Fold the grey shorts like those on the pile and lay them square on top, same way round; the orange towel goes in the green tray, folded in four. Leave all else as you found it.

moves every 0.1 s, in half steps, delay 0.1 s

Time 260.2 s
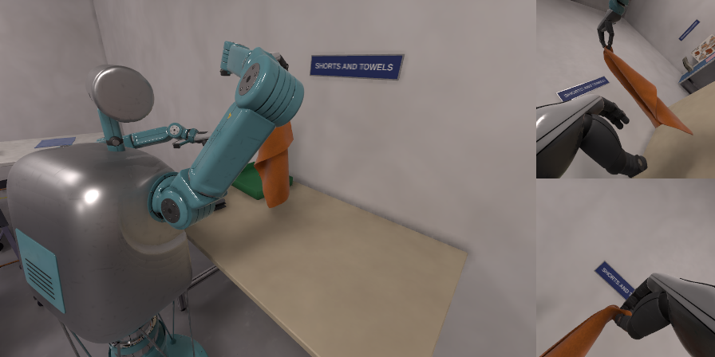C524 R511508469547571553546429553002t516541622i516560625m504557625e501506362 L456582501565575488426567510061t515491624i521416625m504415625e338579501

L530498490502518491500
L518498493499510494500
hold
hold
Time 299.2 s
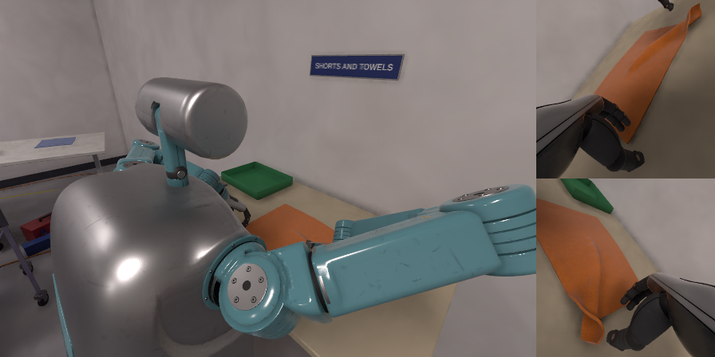C524 R556632387500600500543500590048t515515624i522578626m504579626e571539313 L473638446493600497409493459048t515484625i521421626m504422625e387572466

R506482503500498500500t500498500i500502500m500502500e497494489 L535480481500516497500t500502500i500499500m500498500e535488512
R509476506e498492482 L548476477500520497500m500499500
R511474506500498500500t501498500i500502500e497492483 L554474474501524496500t500503500i500498500m500498500
R511476508500496500500m500502500 L558474473500526494500i500498500
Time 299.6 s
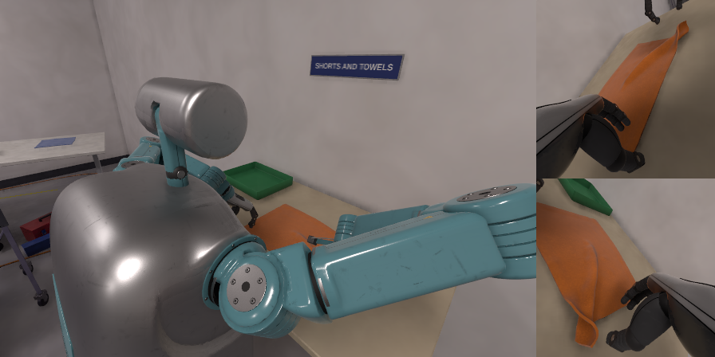C524 R557628388500600500542500591051t515514624i522580626m504580626e570538311 L481634442495600498405495470050t515486625i521421625m504420625e394571469

R513476510t500498500i500502500 L561474473500528494500i500497500m500498500
R516476510500496500500t500498500e493488496 L563478473501528493500t500502500
R517478511500496500500e499498490 L563480473501530493500
R518482513500494500500e501504490 L563484475500530497500
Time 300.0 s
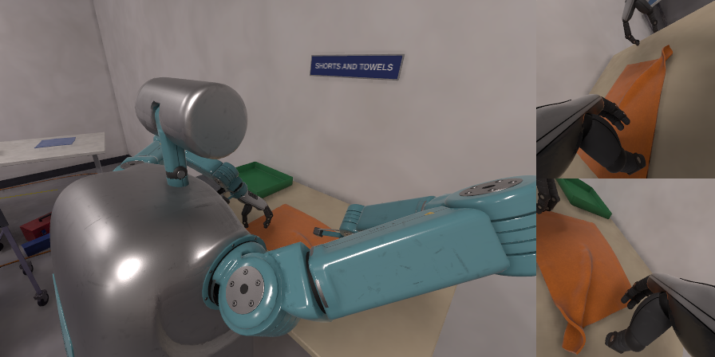C524 R560623390500600500539500592055t515512624i522582626m504582626e569535309 L494629436499600500400499491055t515488625i522418625m504418625e406569471

R520484514500494500500e500498494 L562488477500528500500
R523486514500494500500e499496499 L558490481500526500500
R520486514e499496501 L555492484499526499500
R518490513501496499500e500502503 L549496487499522499500
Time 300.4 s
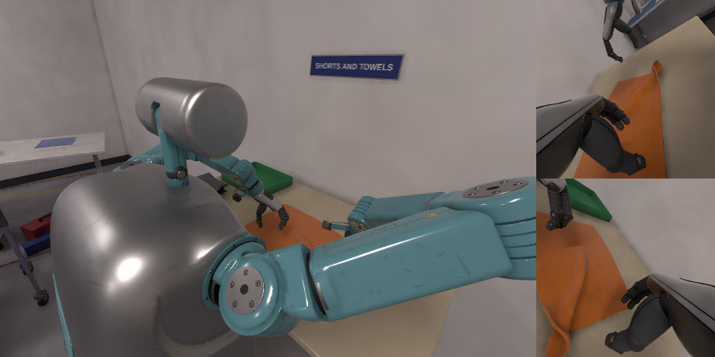C524 R564620393500600500535500594056t515511624i522582626m504582626e569535308 L507626432499600500401499512056t515489625i522418625m504418625e420566472

R517492514501496499500e503504500 L541496490500518497500
R510496507 L524498493501512499500
R503498503
R500500500
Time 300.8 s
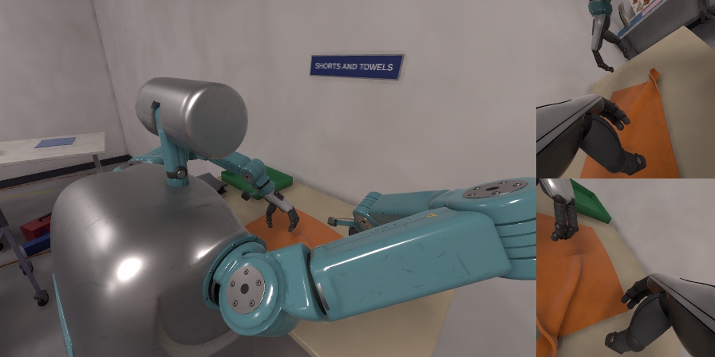C524 R567618395500600500533500594056t515511624i522582626m504582626e569535309 L515625430500600500403500524056t515489625i522418625m504418625e428565471

hold
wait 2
R501500499
R507496496
R517490491501502499500
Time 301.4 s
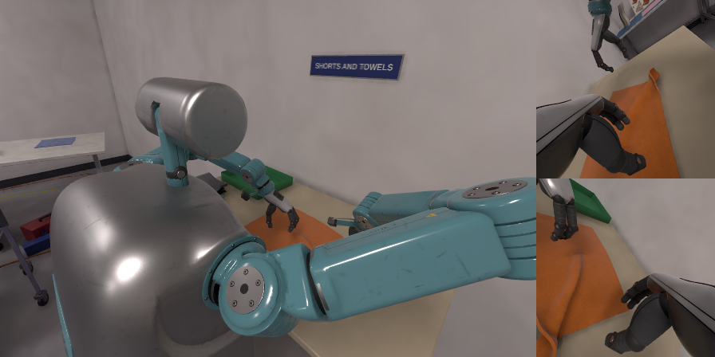C524 R567618395500600500533500594056t515511624i522582626m504582626e569535309 L515625430500600500403500523056t515489625i522418625m504418625e428565471

R528484483503504497500
R539478474506506497500
R548472469507506496500
R553466463508508494500
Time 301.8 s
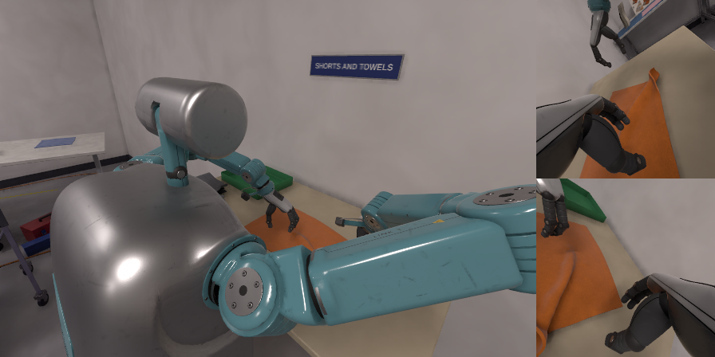C524 R573615392502600503536497593056t515511624i522582626m504582626e569535303 L514625430500600500403500523056t515489625i522418625m504418625e428565471

R556464454510510496500e485502432
R558464450514510497500e481506428
R555462447517508497500
R552466447520508500500
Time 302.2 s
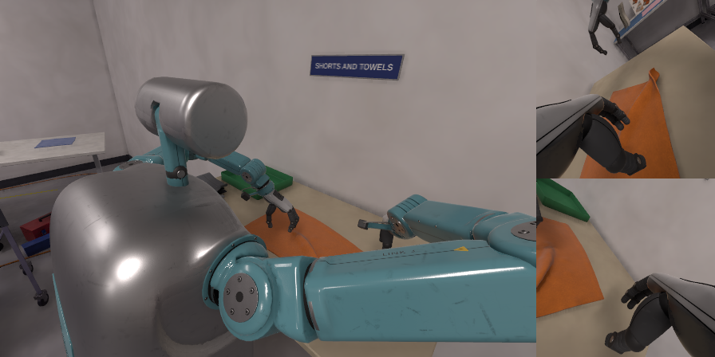C524 R585607383505599511542488590056t515511624i522582626m504582626e566536288 L515625430500600500403500523056t515489625i522418625m504418625e428565471

R546470450523506500500e480550421
R538476456525504500500e478558428
R532480464525502500500e481572436
R531490471525502500500e484588448
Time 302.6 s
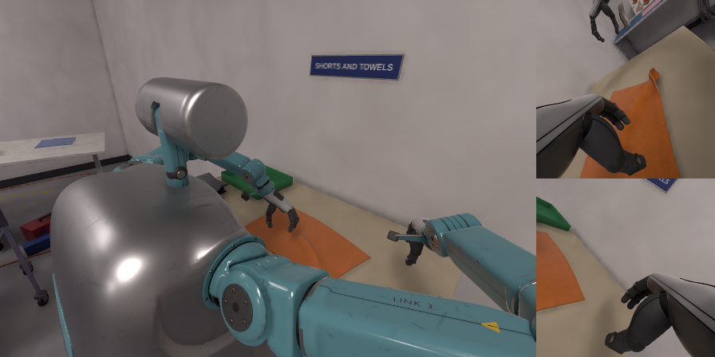C524 R595600373506596528546473585056t515511624i522582626m504582626e561547271 L515625430500600500403500523056t515489625i522418625m504418625e428565471

R531502477524500498500e487596465 L501500501
R532518487517498497500e493598482
R534534494507496496500e500602503
R531550505499492496500e507602521
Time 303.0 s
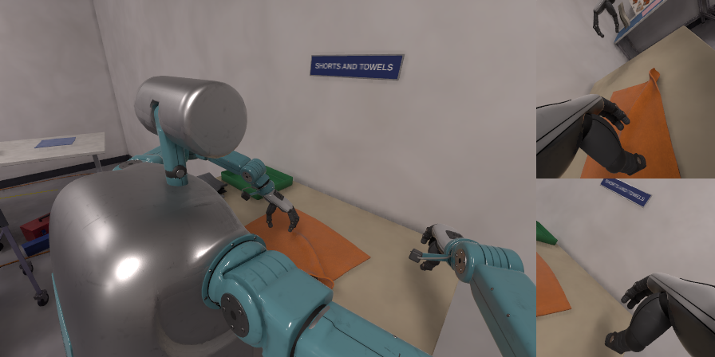C524 R602600369507590544545458579056t515511624i522582626m504582626e559567263 L515625430500600500403500523056t515489625i522418625m504418625e428565471

R523556522493486496500e514592542
R510566532486482497500e519584558
R499564550483476497500e522574572
R486556565482468496500e525558583
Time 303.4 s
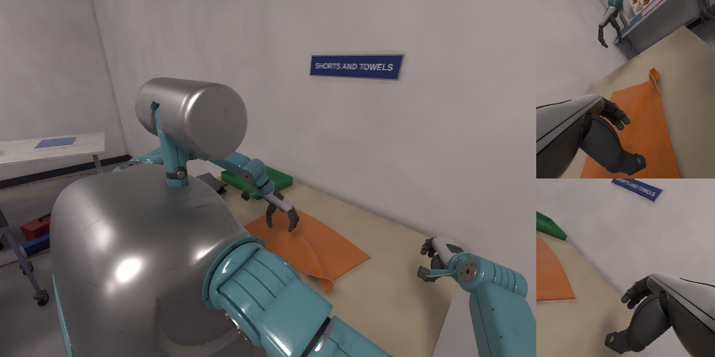C524 R607613372504592540536461585056t515511624i522582626m504582626e562588271 L515625430500600500403500523056t515489625i522418625m504418625e428565471

R474544575482462493500
R465530581482460490500
R460518584482458487500
R454508581483456486500
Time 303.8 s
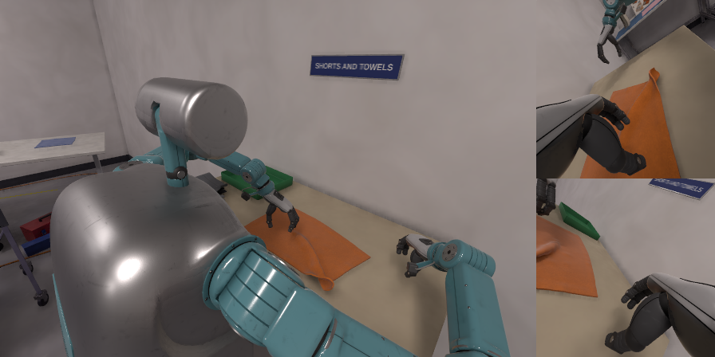C524 R602623387500596527510473596056t515511624i522582626m504582626e567598291 L515625430500600500403500523056t515489625i522418625m504418625e428565471

R454500575484456485500e518490590
R457492567484458485500
R461486557487462485500
R465486547489468486500
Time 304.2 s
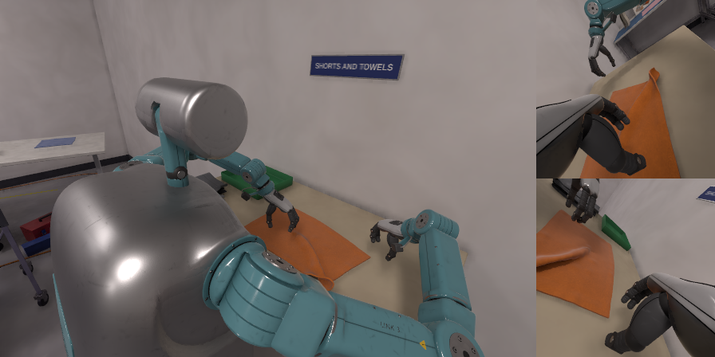C524 R592623403503599516475486596056t515511624i522582626m504582626e570597311 L515625430500600500403500523056t515489625i522418625m504418625e428565471

R471486538489472486500
R476486530491476489500
R482488521494482492500
R489492514496488493500
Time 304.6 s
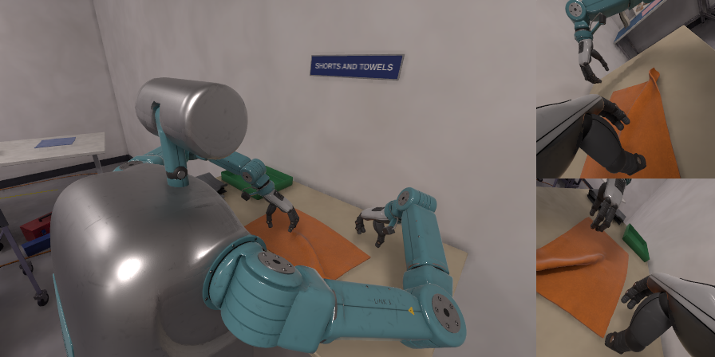C524 R585620412511599509454497589056t515511624i522582626m504582626e571593324 L515625430500600500403500523056t515489625i522418625m504418625e428565471

R496496507
R499498501
hold
hold
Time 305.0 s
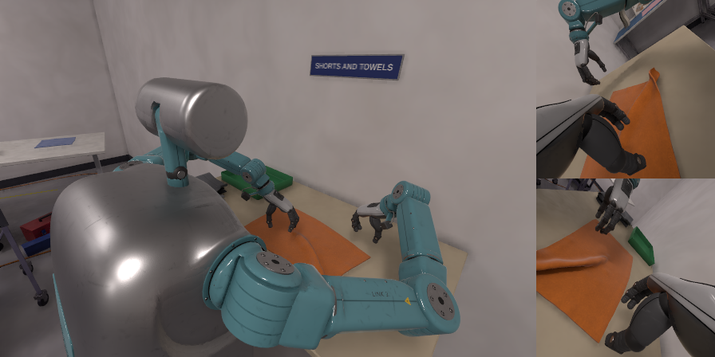C524 R584619414513599508449500586056t515511624i522582626m504582626e571592327 L515625430500600500403500523056t515489625i522418625m504418625e428565471

hold
R503508503 L521500496500506500500
R506516508 L542500488500514500500
R507522510 L555502484500518500500
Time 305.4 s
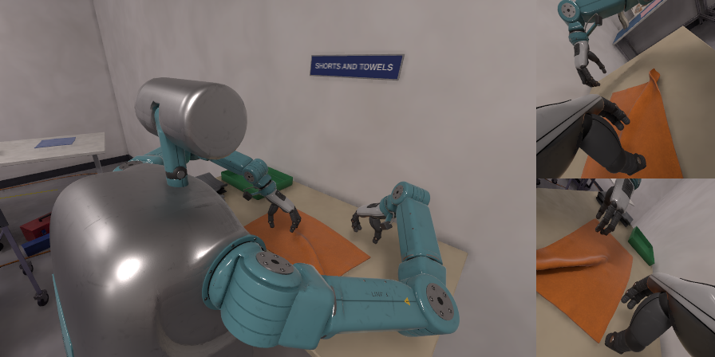C524 R584620414513599508449500586056t515511624i522582626m504582626e570592327 L518625429500600500404500526056t515489625i522418625m504418625e430565470

R507522510 L561504484500520500500e559500483
R507524510 L562504483500522500500e563504478
R507528510 L564506481500524500500e561512476
R507530510 L562508480499526499500e562520471
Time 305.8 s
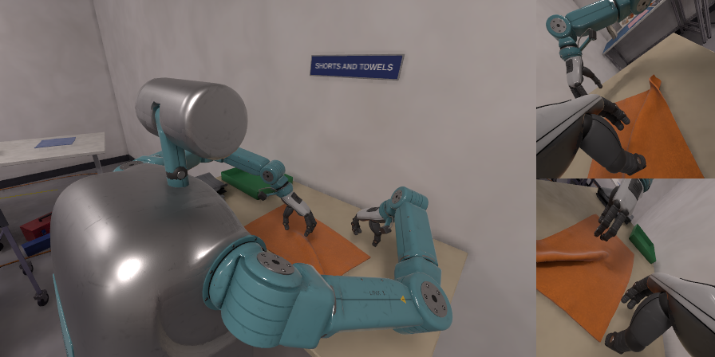C524 R586626416513599508449500586056t515511624i522582626m504582626e569594329 L531626426500600500409500541056t515489625i522418625m504418625e443565467

R507530510 L561508478499526499500
R506530508 L558512476500524500500
R504530507 L558512476501524499500
R506530506 L554514477501526499500
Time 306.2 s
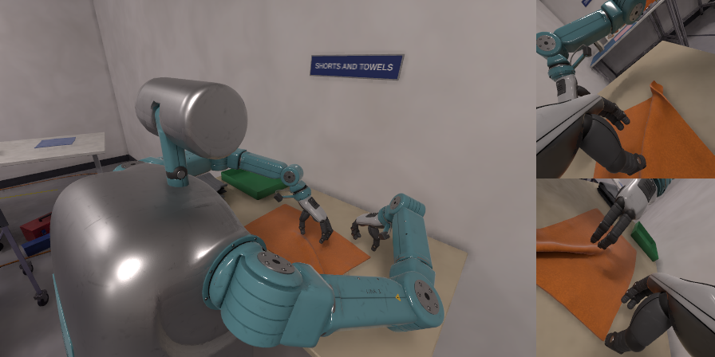C524 R587632418513599508449500586056t515511624i522582626m504582626e568595331 L544628421499600499418500558056t515489625i522418625m504418625e457571460

R504530504 L546516476501524499500
R503528503 L541518476500520500500
R503526503 L537520477500516500500
R503522503 L531530480
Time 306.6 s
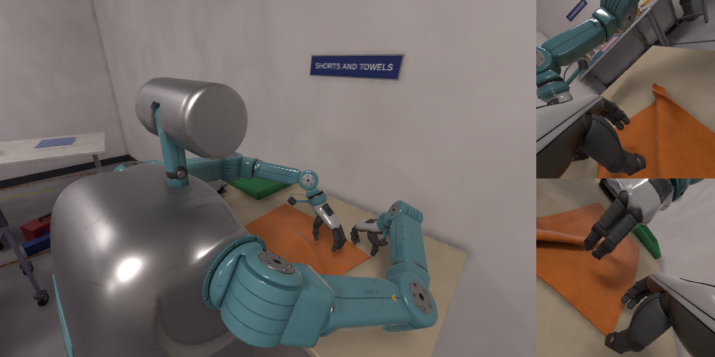C524 R588638419513599508449500586056t515511624i522582626m504582626e567598333 L554632416499600499429500571056t515489625i522418625m504418625e468576450

R501520501 L525534483
R501512501 L514524491
L504508496
hold
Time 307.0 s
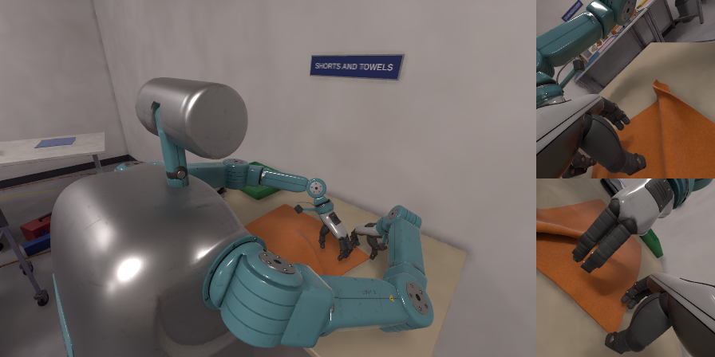C524 R589642419513599508449500586056t515511624i522582626m504582626e566599333 L558637413499600500431500572056t515489625i522418625m504418625e474581442

hold
R500504500 L499508501
R499508499 L500516500501500499500
R499510499 L500522500
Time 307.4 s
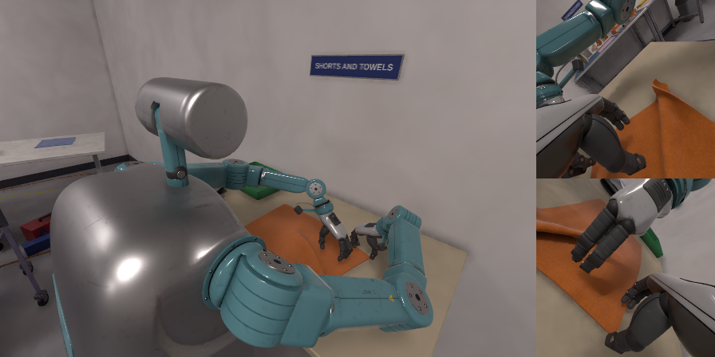C524 R589642419513599508449500586056t515511624i522582626m504582626e566599333 L558639413499600500431500572056t515489625i522418625m504418625e474581443

R499510499 L499524499
R499510499 L499522499499502499500e500506497
R500508500 L500518500
R500504500 L500510500
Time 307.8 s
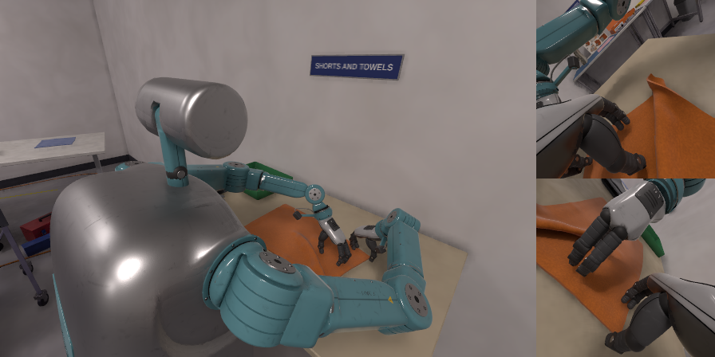C524 R588644419513599508449500586056t515511624i522582626m504582626e565600333 L558643413500600500431500573056t515489625i522418625m504418625e474583442

hold
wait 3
R500502500
hold
R500502500
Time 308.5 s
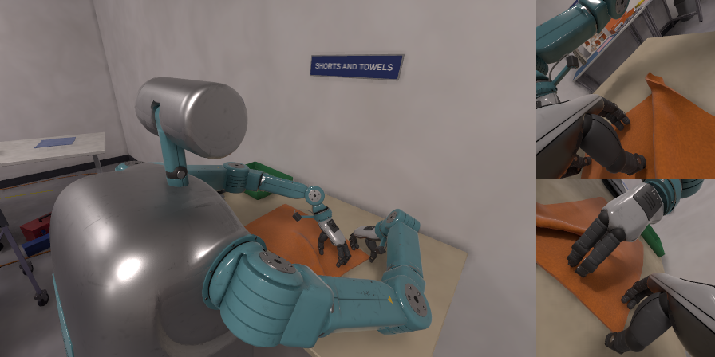C524 R588645419513599508449500586056t515511624i522582626m504582626e565600333 L558644413500600500431501573056t515489625i522418625m504418625e474584442

R500502500
hold
R501502501
hold
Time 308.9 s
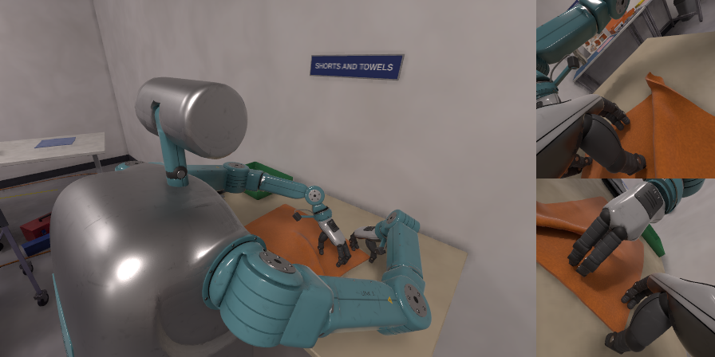C524 R588645419513599508449500586056t515511624i522582626m504582626e565600333 L558644413500600500431501573056t515489625i522418625m504418625e474584442

hold
Ri499500500
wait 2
R500502500 L496500496
L491502489
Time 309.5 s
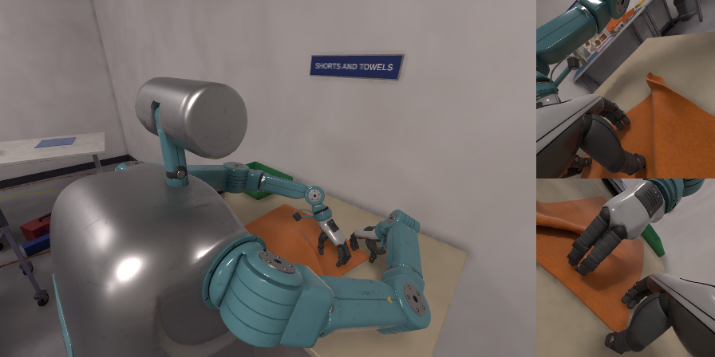C524 R588645419513599508449500586056t515511624i521582626m504582626e565600333 L558644412500600500431501573056t515489625i522418625m504418625e474584442

R500502500 L487502487
R500502500 L486500486500502500500
R500504500 L484500485
L483502483501502501500
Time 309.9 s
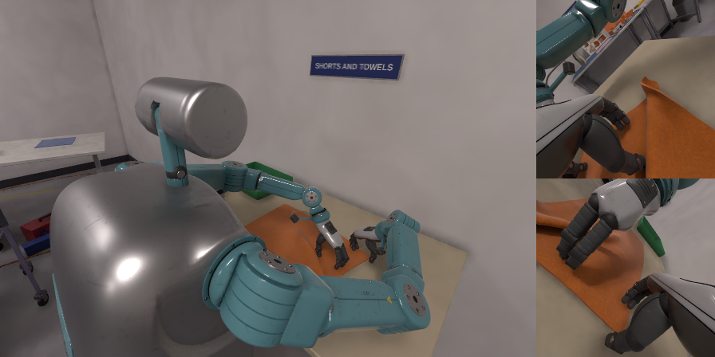C524 R588646419513599508449500586056t515511624i521582626m504582626e565600333 L555644409501600500432501573056t515489625i522418625m504418625e472583444

L483502483
Ri501501499 L484500482
L481500482500502500500
L480502483
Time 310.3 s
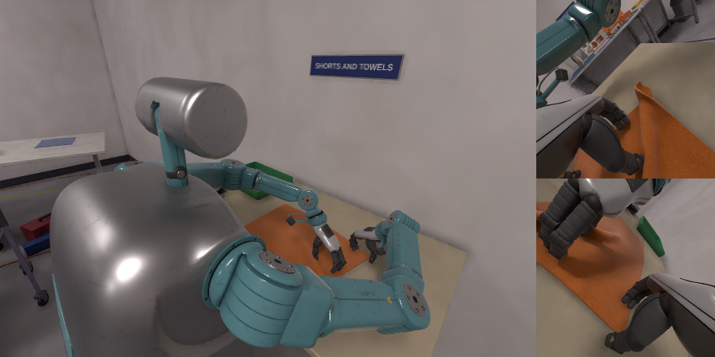C524 R588646419513599508449500586056t515511624i521582625m504582626e565600333 L551644406500600501432500574056t515489625i522418625m504418625e470583446

L480502480499502501500
R500504500i500500501 L481500479
Rm500501499 L480500480500502500500
R500502500 L479500482500504500500e494490509
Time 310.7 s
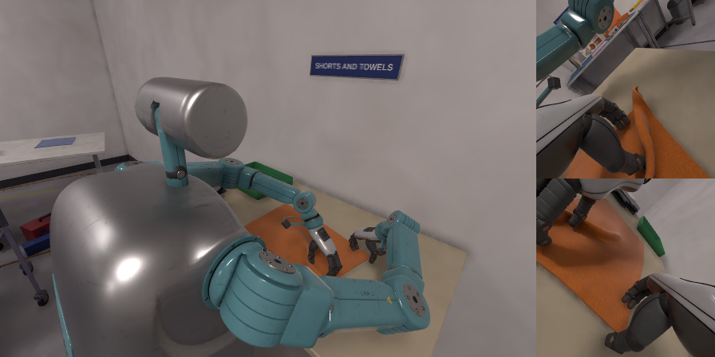C524 R588646419513599508449499586056t515511624i521583625m504582626e565601333 L547645401500600500433500575056t515489625i522418625m504418625e469582448

L477500480
L479500479500502500500t501500500
L477502480500504500500
L477502480
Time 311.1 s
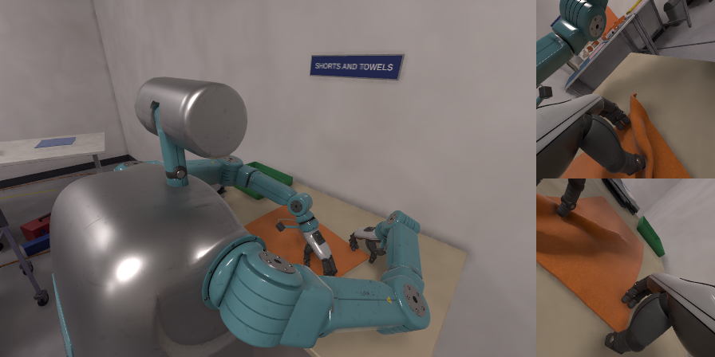C524 R588646419513599508449499586056t515511624i521582625m504583625e565601333 L542645397500600501435499576056t514489624i522418625m504418625e467581450

L476502479499502501500t502500500
L474500480499502501500t503500500
L474502480500504500500t505501500
Ri499500500 L474502480t506501500
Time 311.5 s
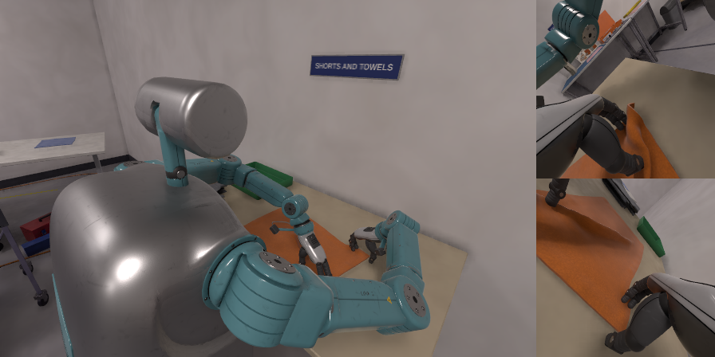C524 R588646419513599508449499586056t515511624i522582625m504583625e565601333 L537644393500600500437500578055t512488624i522418625m504418625e466580451

L476502482499502501500t506501500
L476502482499502501500e497492506
L477500483t501500500e497490506
L476500485500502500500t498500500e496492504
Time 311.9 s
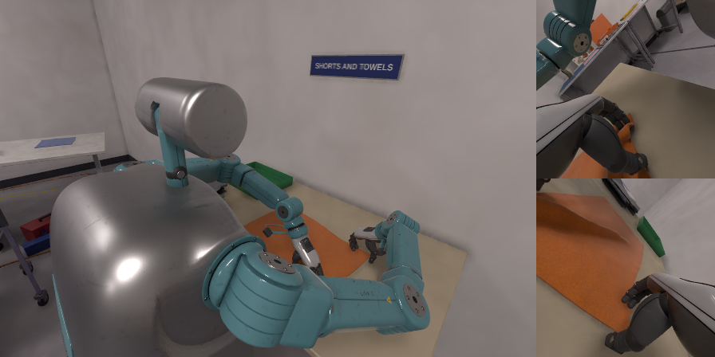C524 R588646419513599508449499586056t515511624i521582625m504583625e565601333 L532645389500600501439500579056t518489624i522418625m504418625e465579452

L479500485500504500500
L482500487
L484500490
Ri500499500 L486496492
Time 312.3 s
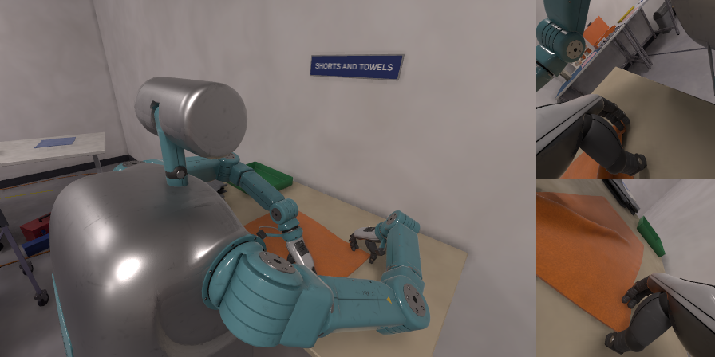C524 R588646419513599508449500586056t515511624i521583625m504583625e565600333 L527645386500600501440500580056t516489624i522418625m504418625e464578453

L487490493
L489486494
L491482494
L491482494
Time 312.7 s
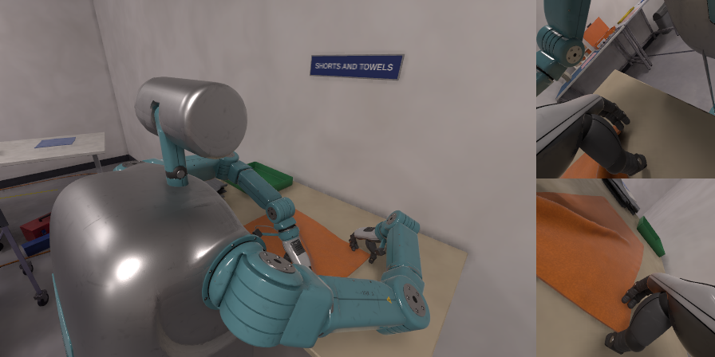C524 R588646419513599508449499586056t515511624i521582625m504583625e565600333 L525642384500600501440500580056t516489624i522418625m504418625e463576454

hold
hold
hold
L506486500
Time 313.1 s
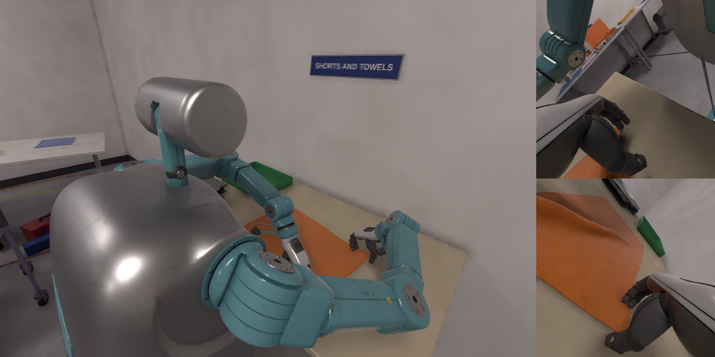C524 R588646419513599508449499586056t515511624i521582625m504583625e565600333 L524640384500600501440500580056t516489624i522418625m504418625e463575455

L510472501
L514468506
L518470507499500501500
L523476508
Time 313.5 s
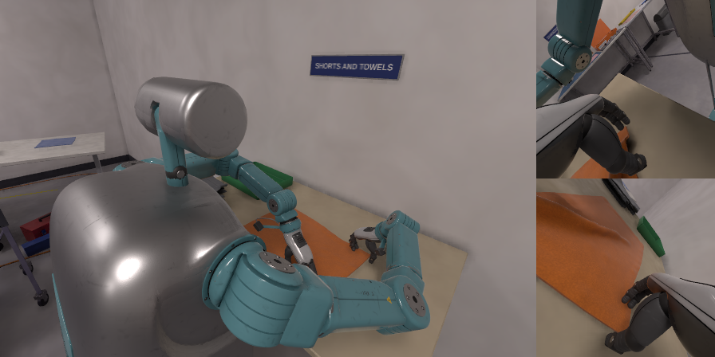C524 R588646419513599508449500586056t515511624i521582625m504583625e565600333 L526635384500600501440500580056t516489624i522418625m504418625e463573454

L527484510500498500500
L531488514
L534490517500498500500e510496493
L535494518e511498491
